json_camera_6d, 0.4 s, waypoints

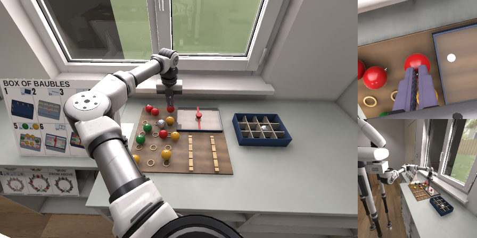R -41 -72 762, 0 70 71, 100 2 -2, 5. Base. Head 16 45. Camera 561, 0 -71 -71
{"arm": {"position": [-0.041, -0.072, 0.762], "rotation": [0.031, -0.709, 0.704, 1.000, 0.023, -0.021], "gripper": 0.005}, "base": [0.000, 0.000, 0.000], "head": [0.280, 0.785]}

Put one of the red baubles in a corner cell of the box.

{"arm": {"position": [0.025, -0.104, 0.717], "rotation": [0.031, -0.710, 0.703, 1.000, 0.024, -0.020], "gripper": 0.007}, "base": [0.000, 0.000, 0.000], "head": [0.279, 0.785]}
